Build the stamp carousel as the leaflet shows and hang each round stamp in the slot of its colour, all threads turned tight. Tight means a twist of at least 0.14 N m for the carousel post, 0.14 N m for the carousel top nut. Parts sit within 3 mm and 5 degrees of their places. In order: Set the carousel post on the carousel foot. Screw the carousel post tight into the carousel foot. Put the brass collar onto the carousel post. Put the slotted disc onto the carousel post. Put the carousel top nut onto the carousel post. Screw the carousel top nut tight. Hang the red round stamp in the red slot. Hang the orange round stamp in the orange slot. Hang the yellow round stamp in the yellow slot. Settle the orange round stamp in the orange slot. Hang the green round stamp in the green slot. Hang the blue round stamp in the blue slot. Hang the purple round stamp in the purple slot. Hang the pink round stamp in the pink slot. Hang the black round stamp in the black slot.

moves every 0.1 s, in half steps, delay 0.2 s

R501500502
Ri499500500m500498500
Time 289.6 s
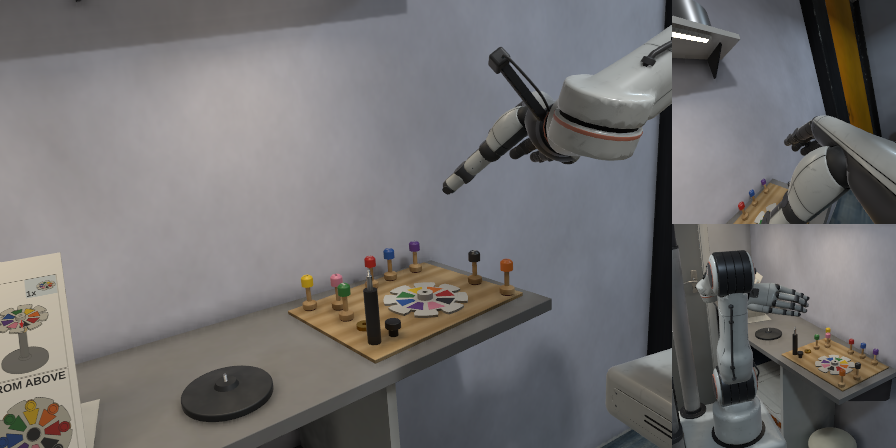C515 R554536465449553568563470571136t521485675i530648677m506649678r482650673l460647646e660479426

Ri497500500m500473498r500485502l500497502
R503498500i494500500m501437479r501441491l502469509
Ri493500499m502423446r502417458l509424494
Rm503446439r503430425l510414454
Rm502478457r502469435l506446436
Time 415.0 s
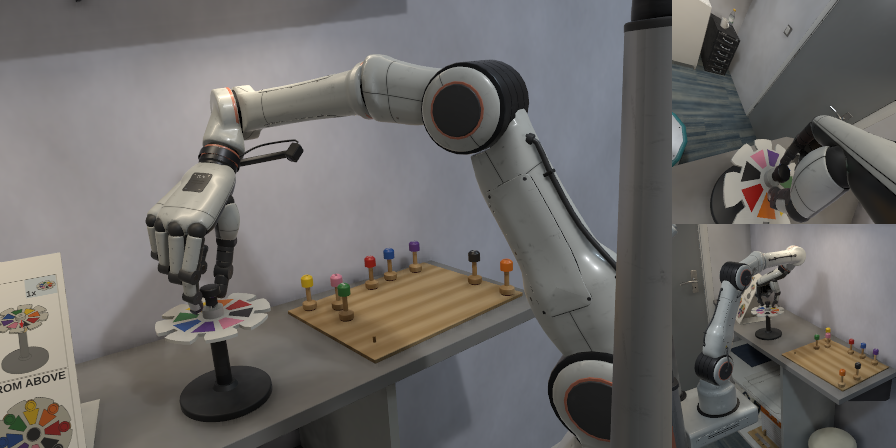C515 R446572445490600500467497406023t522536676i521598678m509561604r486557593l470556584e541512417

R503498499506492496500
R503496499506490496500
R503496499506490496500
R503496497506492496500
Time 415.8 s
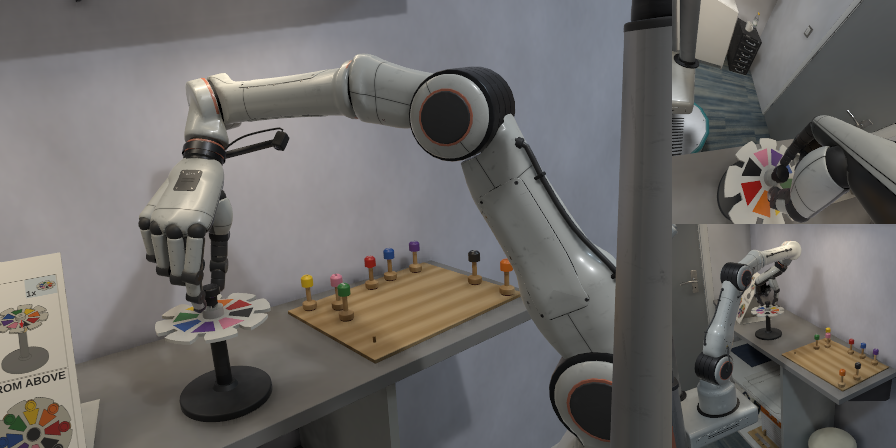C515 R446572445494599509481508402023t522536676i521598678m509561604r486557593l469555585e537513416

R503498499506492496500
R503498497506490496500
R503498497506490496500
R503496497508492497500
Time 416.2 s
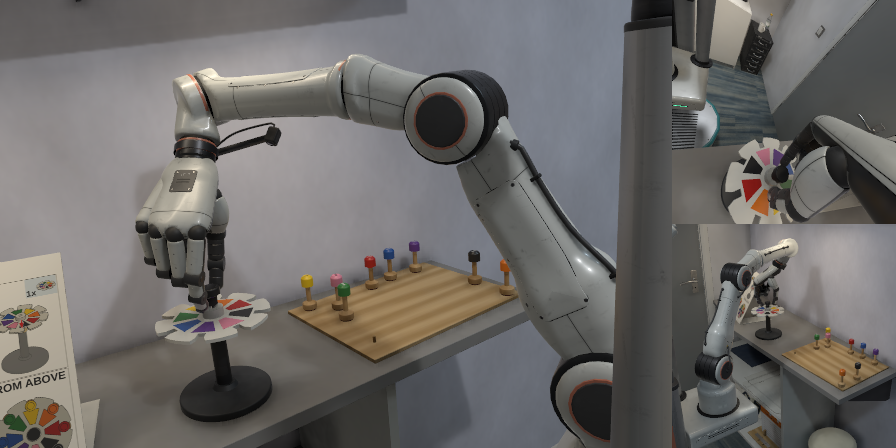C515 R446572445497599513488513402023t522536676i521598678m509561604r486557593l469555585e535514416

R503496497508492497500
R503496497506490496500
R503498499506490496500i501500500
R503498497506492496500
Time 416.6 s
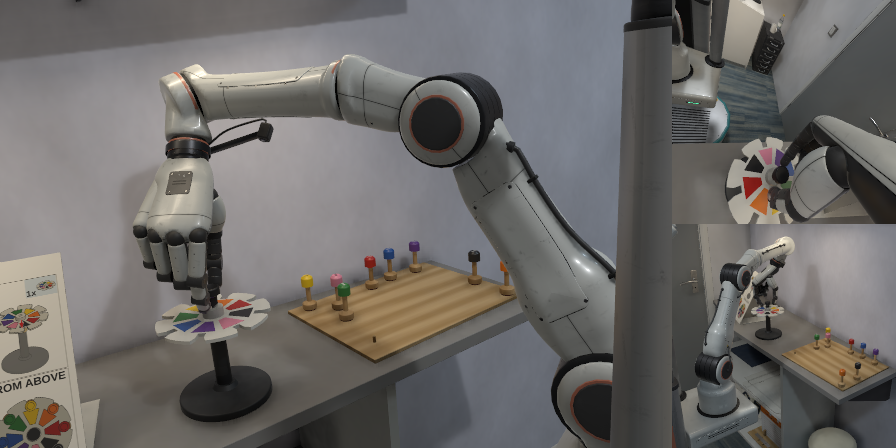C515 R447571444498598519496519402023t522536676i521598678m509561604r486557593l469555585e533515415

R503498497506492496500
R503498497505492498500i499499500m500500501
R503498499505494498500
hold
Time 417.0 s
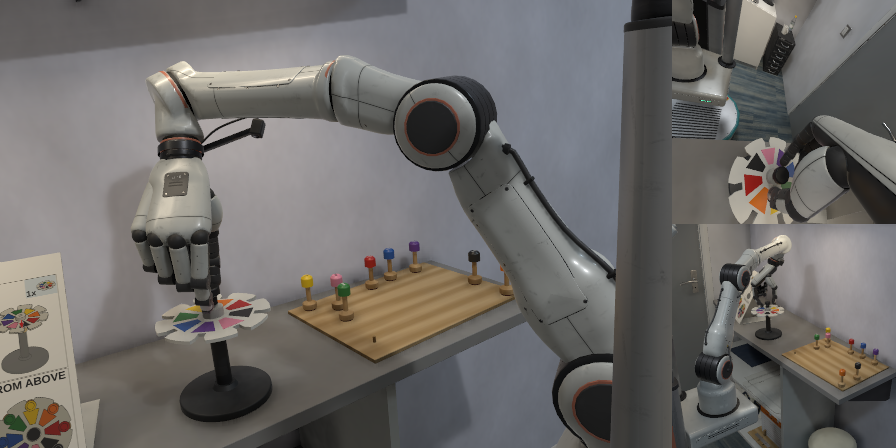C515 R447571444499597523503523403023t522536676i522598678m509561605r486557593l469555585e532515414

hold
R503498499500500500500
hold
hold
hold
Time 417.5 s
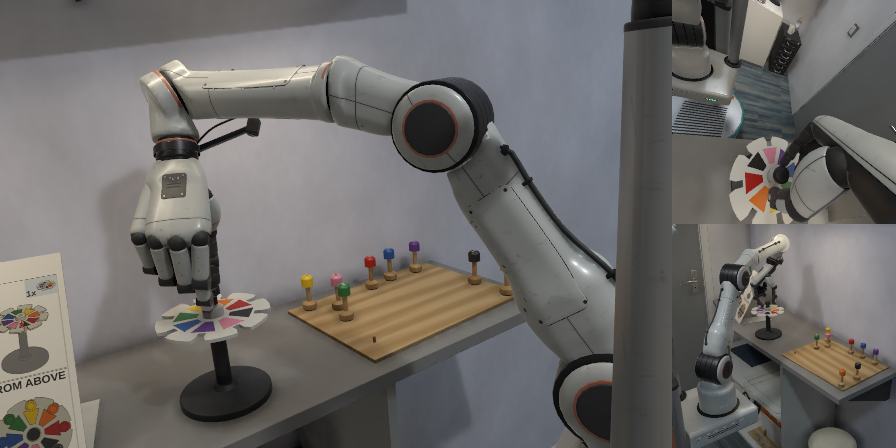C515 R447571444499597524504524403023t522536676i522598678m509561605r486557593l469555585e531516414

Rt500504500i500493499
hold
Rt500504500i500494500
R505500498t500504500i500496500
Ri500496500
R503498499t499504500i500494500
